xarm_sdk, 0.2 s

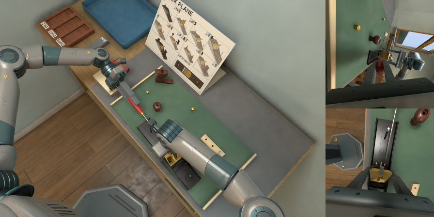R 516 -114 49, 0 0 -100, 96 -27 0, 78. L 599 121 92, -26 -92 -29, 28 -36 89, 24. Base. Camera 324 -221 1012, 32 23 -92, 57 -82 0
right.set_servo_cartesian([516.3, -114.3, 49.4, -180.0, -0.1, 74.1])
right.set_gripper_position(517)
left.set_servo_cartesian([599.1, 120.8, 92.3, 107.7, 20.4, -9.6])
left.set_gripper_position(156)
base.move(0.0, 0.0, 0.0)

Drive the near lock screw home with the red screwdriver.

right.set_servo_cartesian([516.7, -114.3, 49.5, -179.9, 0.0, 74.1])
right.set_gripper_position(450)
left.set_servo_cartesian([597.8, 119.8, 92.8, 115.8, 47.8, 3.7])
left.set_gripper_position(2)
